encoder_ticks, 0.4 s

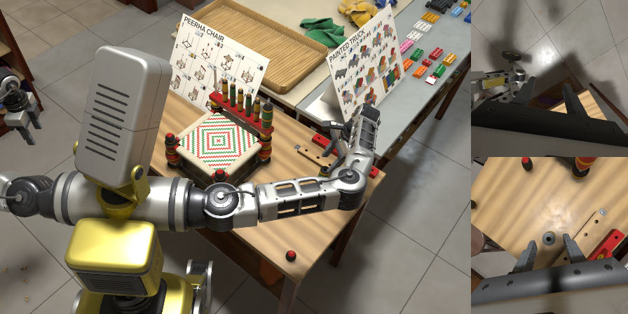R joints 95 80 -103 66 112 -92 -117, 380 -529 847, -7 34 -94, 98 22 1, 53. L joints 129 83 -116 116 -80 99 -54, 349 379 942, 0 0 -100, 100 6 0, 54. Torso joints 319. Base. Camera -456 -288 1899, 62 4 -78, 7 -100 0
3131,2956,878,2802,3327,998,715,53,3514,2992,729,3363,1134,3176,1428,54,319,0,0,2048

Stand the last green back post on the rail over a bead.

3114,2955,874,2789,3327,1014,696,53,3514,2991,729,3362,1134,3176,1428,54,319,0,0,2048
